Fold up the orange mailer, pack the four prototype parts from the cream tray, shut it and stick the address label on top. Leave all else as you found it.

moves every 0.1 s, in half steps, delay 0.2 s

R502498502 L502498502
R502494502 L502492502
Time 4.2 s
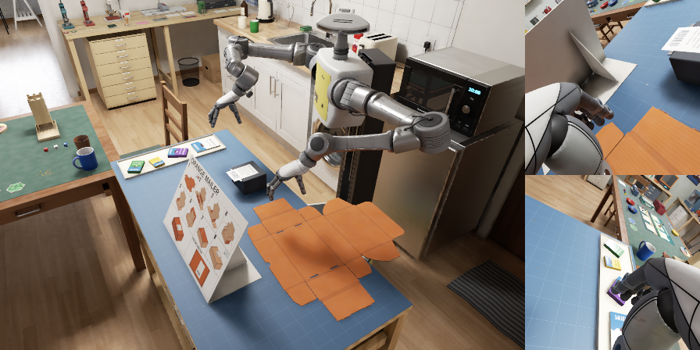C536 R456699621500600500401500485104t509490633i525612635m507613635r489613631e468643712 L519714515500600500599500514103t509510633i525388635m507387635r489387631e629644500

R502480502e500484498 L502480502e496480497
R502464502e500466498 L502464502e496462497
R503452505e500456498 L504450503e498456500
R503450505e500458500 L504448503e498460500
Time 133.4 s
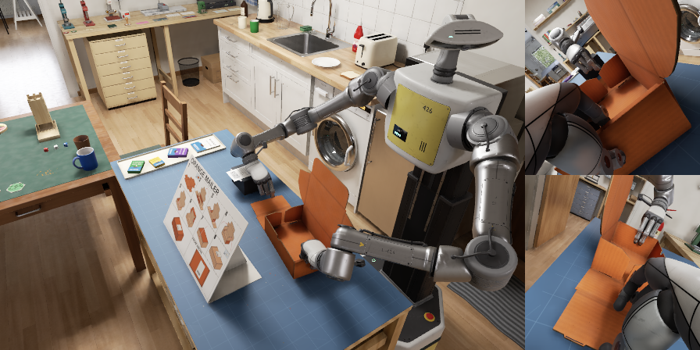C536 R503737541526596490535481408026t515521622i517580623m507547580r489543571e543697619 L536735448489597522532524409003t518456632i525436635m506437635r489453560e626667390

R489526492500496500500 Lt504466481
R490528490500496500500 Lt504466481
R493524493502496500500 Lt504466481
R499520494e499510482 Lt504466481
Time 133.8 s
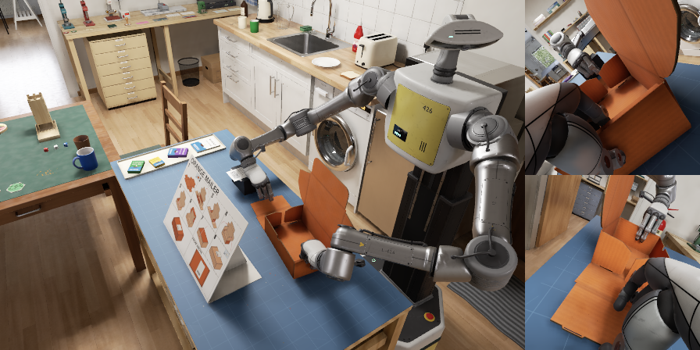C536 R501742539527596490537480409026t515521622i517580623m507547580r489543571e542698617 L536735448489597522532524409003t518456632i525436635m506437635r489453560e626667390

R501514492 Lt504466481
R504506489 Lt504466481
R506504487t500500501 Lt504466481
R507504485 Lt504466481
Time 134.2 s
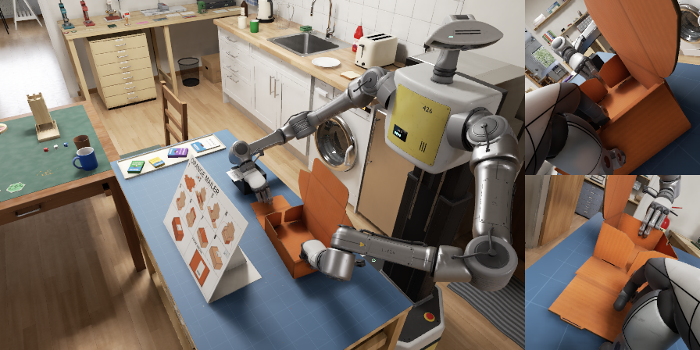C536 R501745538527596491538481410026t515521621i517580623m507547580r489543571e541699613 L536735448489597522532524409003t518456632i525436635m506437635r489453560e626667390

R506500487498500500500 Lt504466481
R503494492 Lt504466481
R503488496t500502501 Lt504466481
R502482498498500502500 Lt504466481
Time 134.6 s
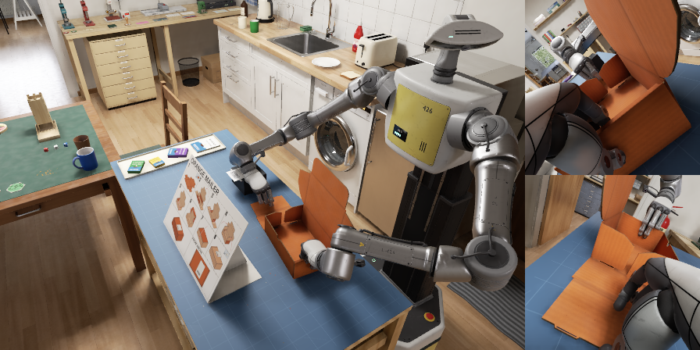C536 R502745536526596491538482409028t515519622i517580623m507547580r489543571e541700613 L536735448489597522532524409003t518456632i525436635m506437635r489453560e626667390

R503468496494500501500 Lt504466481
R503450494488502500500t501504500 Lt504466481
R506436491476502496500 Lt504466481
R509426485465502492500t501505499 Lt504466481
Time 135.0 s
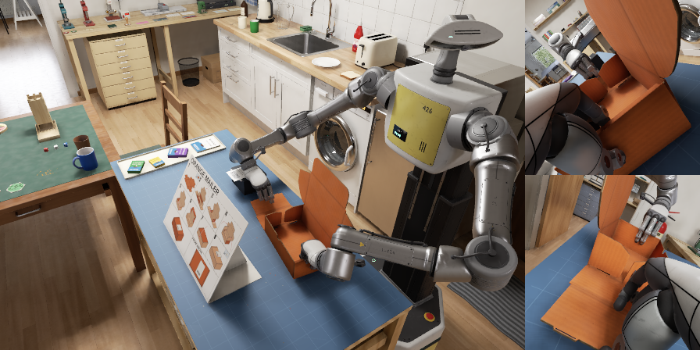C536 R502739536526596488538479410029t514518623i517580623m507547580r489543571e542699614 L536735448489597522532524409003t518456632i525436635m506437635r489453560e627667390

R513422474463502493500t501505499 Lt504466481
R519424463470504497500t501505499e515520486 Lt504466481
R526430448480504498500t501505499 Lt504466481
R530438434489504502500 Lt504466481
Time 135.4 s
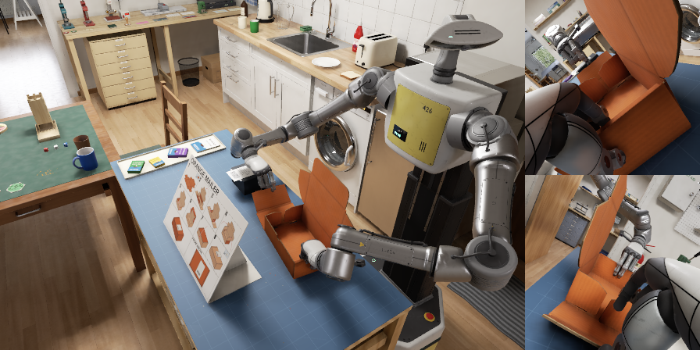C536 R504723531528590465535457417027t515520623i517580623m507547580r489543571e544701616 L536735448489597522532524409003t518456632i525436635m506437635r489453560e627667390

R533454419498506510500 Lt504466481
R538474401503508517500 Lt504466481
R542488394505506515500t500501500e487510447 Lt504466481
R542494394e489514435 Lt504466481
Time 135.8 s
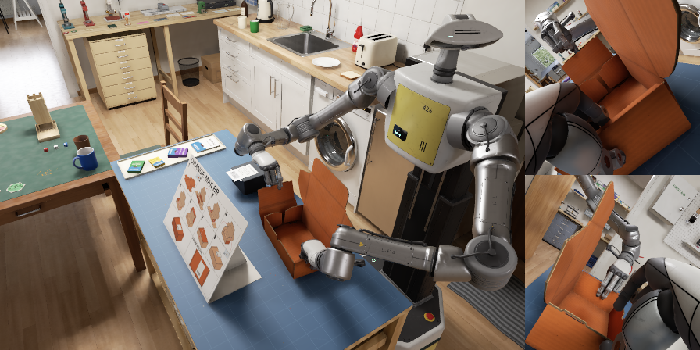C536 R510711515522589460535455418024t515524622i517580623m507547580r489543571e544703611 L536735448489597522532524409003t518456632i525436635m506437635r489453560e626667390

R539504406t500500501e493516438 Lt504466481
R534518423t500499500e501518447 Lt504466481
R524520447t500499500 Lt504466481
R511510475 Lt504466481
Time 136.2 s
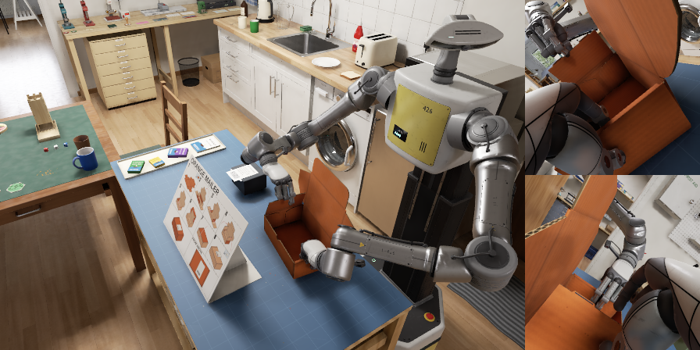C536 R519711494517591462535458416025t515523622i517580623m507547580r489543571e542705599 L536735448489597522532524409003t518456632i525436635m506437635r489453560e626667390

Lt504466481
Rt500501501 Lt504466481
Lt504466481
Lt504466481
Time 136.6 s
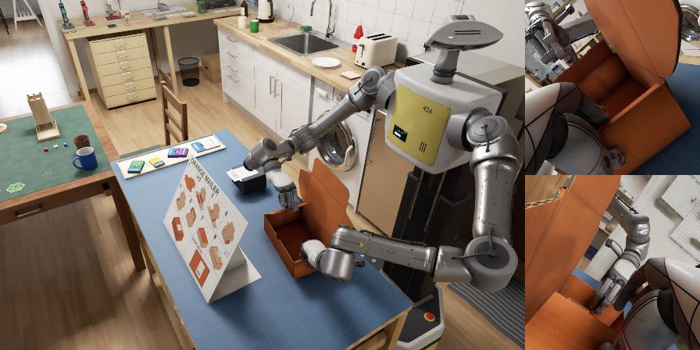C536 R521713489517591462535458416026t515521622i517580623m507547580r489543571e542706595 L536735448489597522532524409003t518456632i525436635m506437635r489453560e626668390

Rt500500501i500501502m499500502 Lt504466481
Rt499495506i500509508m499501513 Lt504466481
Rt496484511i502520512m498514536 Lt504466481
Rt495474510i506526509m499546550 Lt504466481
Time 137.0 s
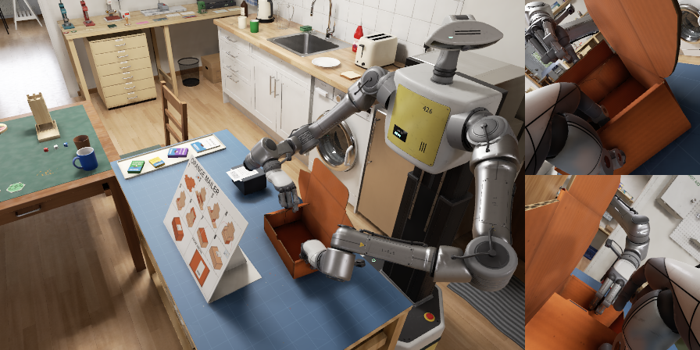C536 R521713489517591461535458416027t515521623i517581625m507547581r489543571e542707595 L536735448489597522532524409003t518456632i525436635m506437635r489453560e626668390

Rt496476504i508520503m501560539 Lt504466481
Rm502547517 Lt504466481
Rt499492498i503503499m502525502 Lt504466481
Rt499494499 Lt504466481
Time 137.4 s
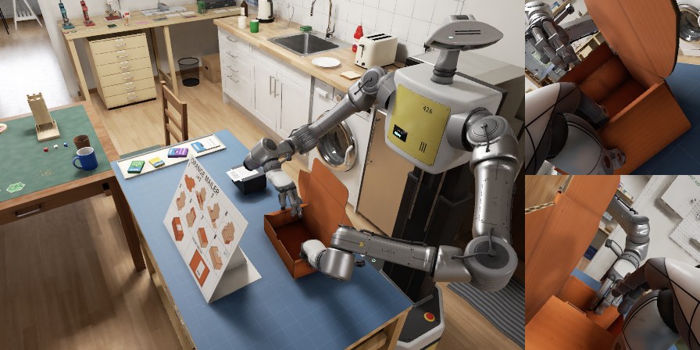C536 R521713489517591461535458416093t509495634i524610635m506598635r489543571e542706595 L536735448489597522532524409003t518456632i525436635m506437635r489453560e626668390

Ri501501500 Lt504466481
Rt500498499 Lt504466481
R493498515t501506502i500494501m500497500 Lt504466481
R479486551498500500500t502511502i500491501m500493500 Lt504466481
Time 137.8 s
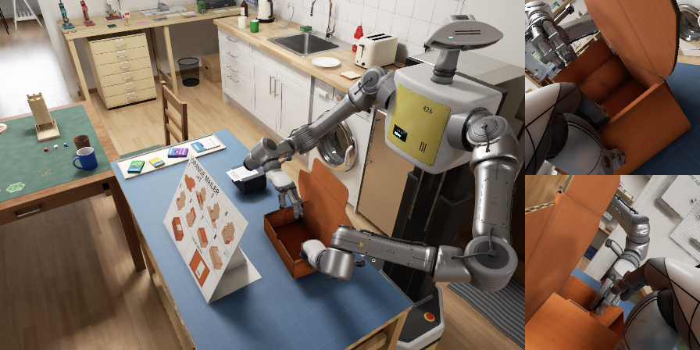C536 R521713489517591462535458416104t509488632i526613635m507612635r489543571e542706595 L536735448489597522532524409003t518456632i525436635m506437635r489453560e626668390

R467476583496500499500t501509502i500489500m500490500 Lt504466481
R464474597496500497500t500501500i500490499m500490500 Lt504466481
R462474597496500497500i500490500m500490500e505484554 Lt504466481
R461474594i500490500m500490500e505482550 Lt504466481
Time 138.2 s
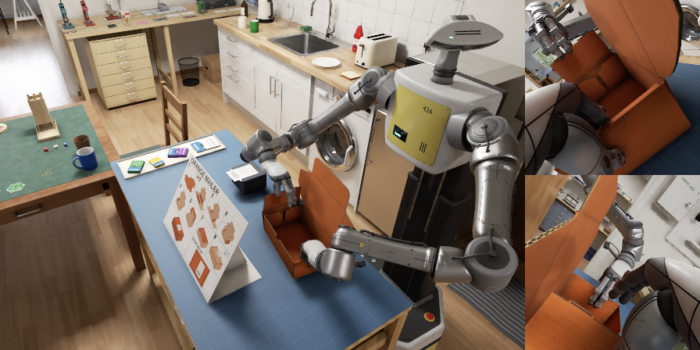C536 R515709502516590460535457417090t510497634i526601636m507604635r489543571e542705602 L536735448489597522532524409003t518456632i525436635m506437635r489453560e626667390

R461484594498498498500i500490500m500489500 Lt504466481
R461508594496498497500i500490500m500489500 Lt504466481
R461526594496500497500i500495500m500489500 Lt504466481
R461532593496500497500i500495500m500495500 Lt504466481
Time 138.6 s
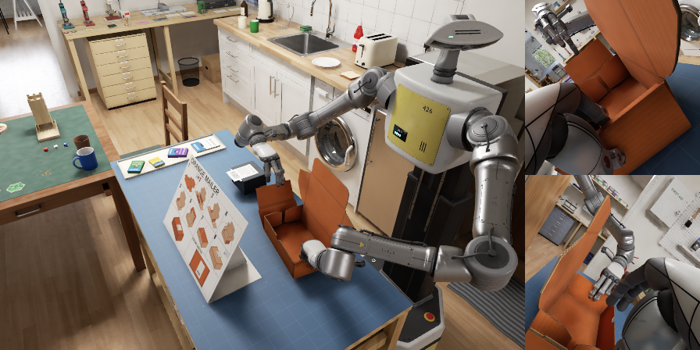C536 R507705523518589457535454418080t509493633i525588635m507590635r489543571e544701615 L536735448489597522532524409003t518456632i525436635m506437635r489453560e626667390

R465546579496500497500i500496500m500495500e515502521 Lt504466481
R482574545t500511501i500495499m500497499r500500499e518516499 Lt504466481
R499580504t500502500i500499500m500499500r500500501 Lt504466481
R517552462t500503500m500499500 Lt504466481
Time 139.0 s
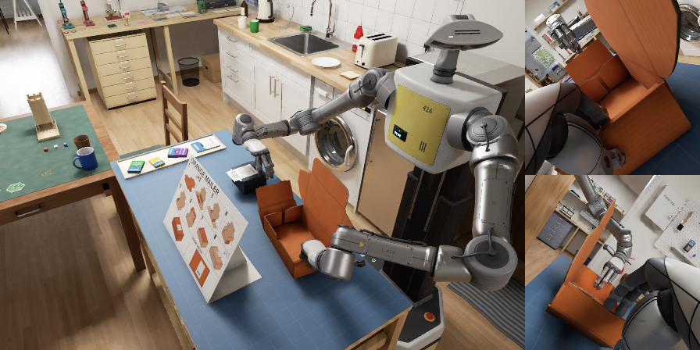C536 R499714541519586453533450420072t509494633i525581636m507582635r489543571e548700623 L536735448489597522532524409003t518456632i525436635m506437635r489453560e626667390

R527514438500500500500t500502499i500501500r500500501 Lt504466481
R529484428496500499500t501508500 Lt504466481
R532472426494500497500t502510500 Lt504466481
R532474424494500497500t502510500e499520461 Lt504466481
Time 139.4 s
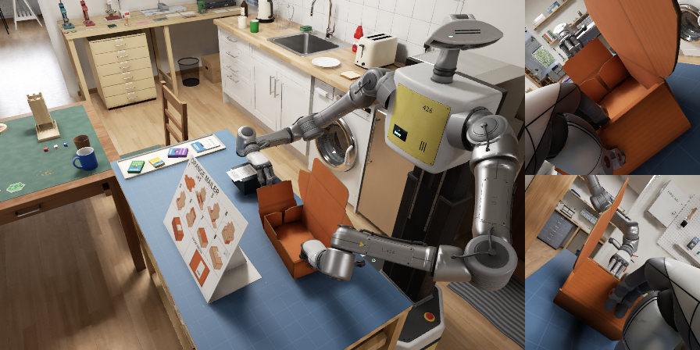C536 R503723532520586453534449421064t510500634i525580635m507580635r489543572e551705619 L536735448489597522532524409003t518456632i525436635m506437635r489453560e626667390

R532484424492500497500t502511500e504524456 Lt504466481
R532498423491500496500t502511500e509526453 Lt504466481
R531512428492500499500t501506500e512526455 Lt504466481
R529524442498500500500t501505500 Lt504466481
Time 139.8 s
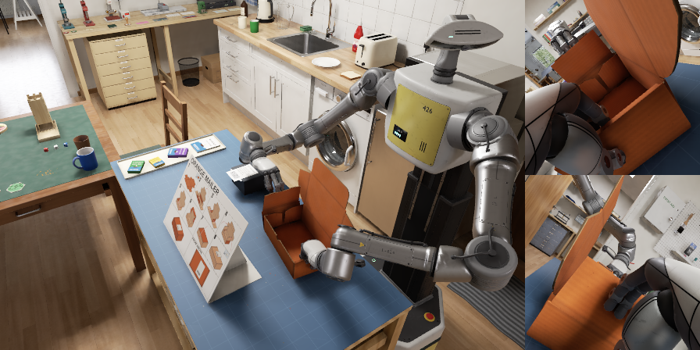C536 R510718515522583449532445423051t512513634i525580635m507580635r489543572e551709611 L536735448489597522532524409003t518456632i525436635m506437635r489453560e626667390

R522532457508500503500t500507499i500497500m500497499r500500499 Lt504466481
R515536472521500510500t502522496i499491499m499490497r500500497 Lt504466481
R509534481530500514500t502525494i499488498m499487497r500500497 Lt504466481
R506532491532500514500t502530490i499483496m499484495r500500497 Lt504466481
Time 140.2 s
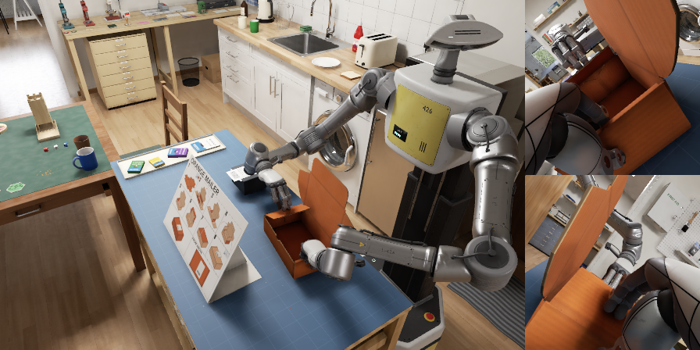C536 R515724504521585451533447422040t514522633i525578635m507578634r489543571e552712604 L536735448489597522532524409003t518456632i525436635m506437635r489453560e626667390

R503526494526500511500t498490503i501506501m501505502r500500502 Lt504466481
R505520495t497484505i501512503m501510504 Lt504466481
R505514495504500501500t496481505i501513503m501512504 Lt504466481
R500506498t499493501i501507501m500506502 Lt504466481
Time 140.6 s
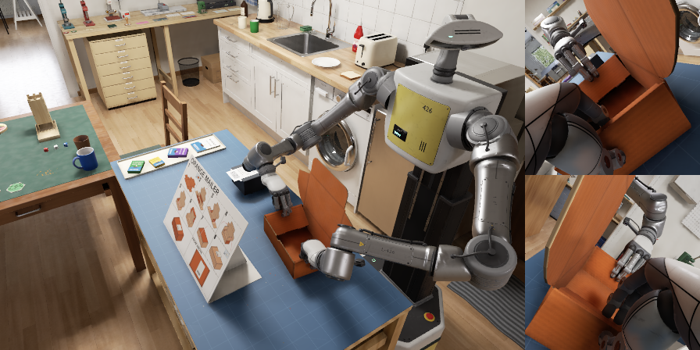C536 R516729503513594469537467413024t516532632i525572634m507573633r489543570e546708604 L536735448489597522532524409003t518456632i525436635m506437635r489453560e626667390

Rt500501500 Lt504466481
Rt501504499 Lt504466481
R500502500506500503500t501506499i500495499m500499499 Lt504466481
R501508496521500510500t501506499i499496499m500496498 Lt504466481
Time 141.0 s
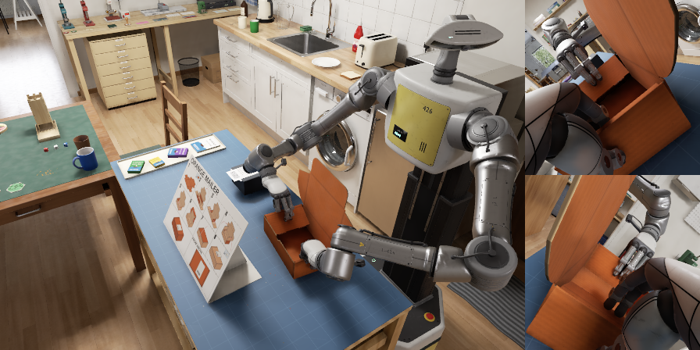C536 R516730503513594470537467413045t514521635i526583636m507583636r489543571e546708604 L536735448489597522532524409003t518455632i525436635m506437635r489453560e626668390

R501514494532500514500t501508499i499494499m500494498r500500498 Lt504466481
R501514494536500515500t500506499r500501498 Lt504466481
R501510496532502514500t500504499r500501497e467474478 Lt504466481
R500504498521500510500t500503500i500497500m500497500 Lt504466481
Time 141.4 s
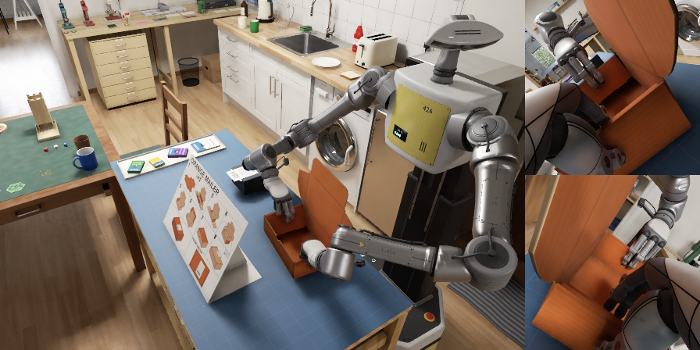C536 R516732503506599486539485409034t515529633i526579635m507579634r489543570e542704603 L536735448489597522532524409003t518455632i525436635m506437635r489453560e626668390

R500500500511500504500t500502500 Lt504466481
R498500502t500502500m500497500 Lt504466481
R497502504t500502500i500497500m500496500 Lt504466481
R497502506t500502500i499496500 Lt504466481
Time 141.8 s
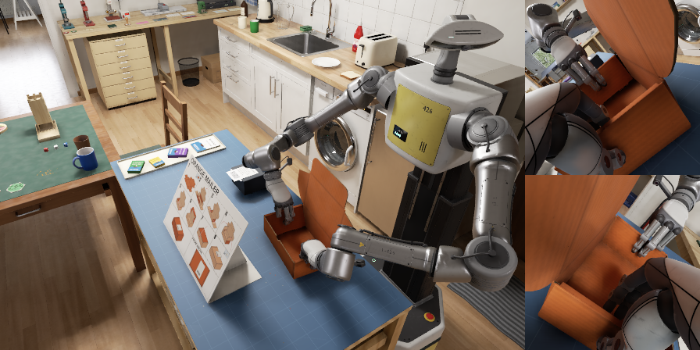C536 R516733503500600500539500408029t516532633i526577635m507577635r489544568e537700600 L536735448489597522532524409003t518455632i525436635m506437635r489453560e626667390

R497500506498500500500t500502499 Lt504466481
R497500506492500497500t500502499i499495499m499496499 Lt504466481
R497498506489500494500t500502500i500495499m499495499 Lt504466481
R497498508485500493500t499501500 Lt504466481
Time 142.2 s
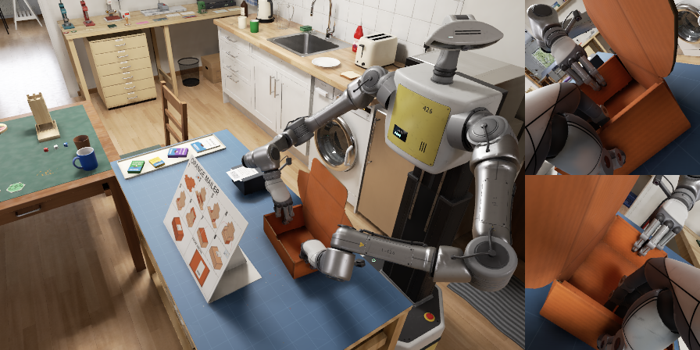C536 R515733503500600499539499408026t516535633i525576636m507576635r489544568e537700600 L536735448489597522532524409003t518455632i525436635m506437635r489453560e626667390

R497498508483500493500t499501500m500496499 Lt504466481
R499498508483500493500t499501500 Lt504466481
R497498506483500493500t499502500i500496499m500496499 Lt504466481
R497500506485500493500t500503499i499495499m500495498 Lt504466481
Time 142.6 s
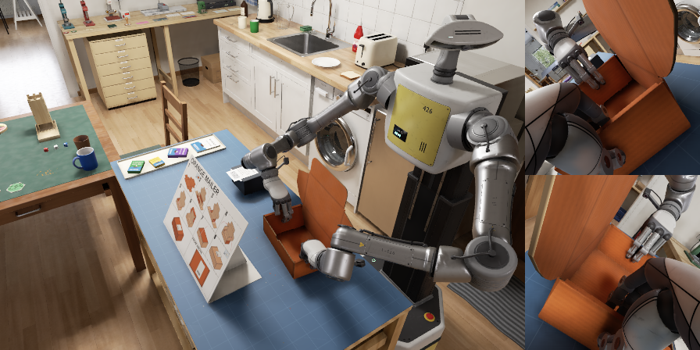C536 R515733504506599488538486409023t516536633i526575635m506575635r489544568e540702603 L536735448489597522532524409003t518455632i525436635m506437635r489453560e626667390

R497500506491500496500t500504499i499494499m500494498r500500499 Lt504466481
Rt500505499i499494499m500494498 Lt504466481
R500498502t500505499i500493499m500494499 Lt504466481
R500500500t500506498m500493498r500500499 L500500500500500500500t504466481
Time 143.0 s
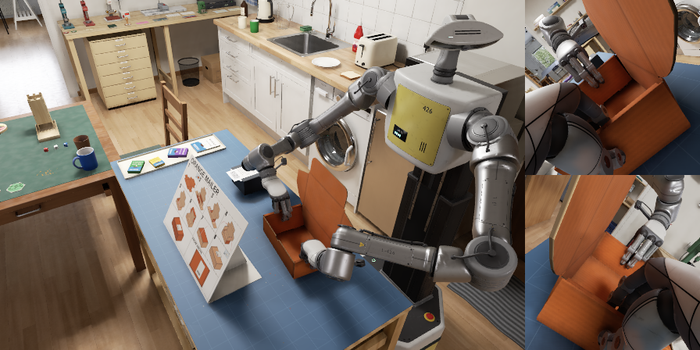C536 R515733505509597479538477410019t517538632i525574635m507574635r489544567e544705604 L536735448489597522532524409003t518455632i525436635m506437635r489453560e626667390

R500500500500500500500t500507498i499492498m500492498 Lt504466481
Rt500509497 Lt504466481
Rt500510497i499493498m500494498r500500499 Lt504466481
Rt500511497m500494498 Lt504466481
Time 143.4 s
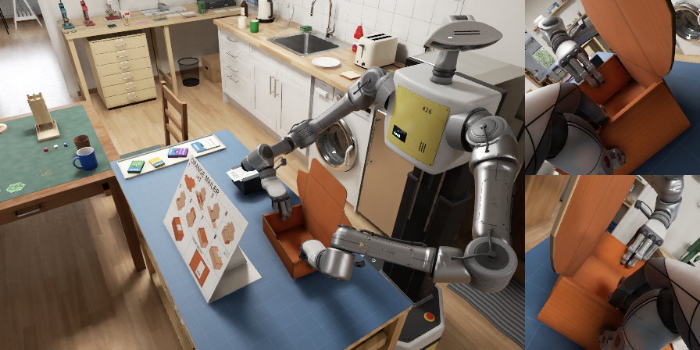C536 R514733505509597480538478410014t517540632i525570635m507571635r489544566e544705604 L535735448488597521532524408003t518455632i525436635m506437635r489453560e627667390

R502496500t500512496i499493498m499493497 L506506503503498496500t504466481
R500496500496500499500t500513495i499492498m499492497 L510516502503498492500t504466481
R498496502t500514495i499491498m499491497r500501499 L512520502504498491500t504466481
Rt500515495i499490498 Lt504466481
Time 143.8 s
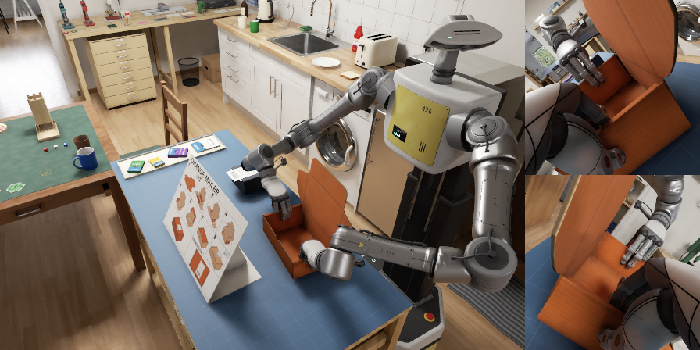C536 R514733505509597479538477410013t517541632i525570635m507570635r489544566e544705605 L535735448489597522533525409003t518455632i525436635m506437635r489453560e627667390

Rt500515494i499489497m500489496 Lt504466481
Rt500517493i498488496m500488495r500500499 Lt504466481
Rt501519493i498487496m500487495 Lt504466481
R500498498t500509497i499494498m499494498 Lt504466481
R499500494504500503500t500499500i501500500m499500500r500500501 Lt504466481
